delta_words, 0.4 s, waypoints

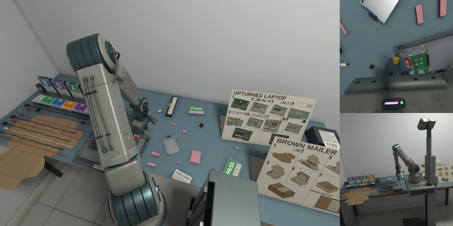R -146 748 524, 0 100 1, -46 1 -89, 17. Base. Head -74 49. Camera 815, 0 75 66, 100 0 0

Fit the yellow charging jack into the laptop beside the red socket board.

R left 59 down 11 near 50 ccw 11 close 6 B500500500
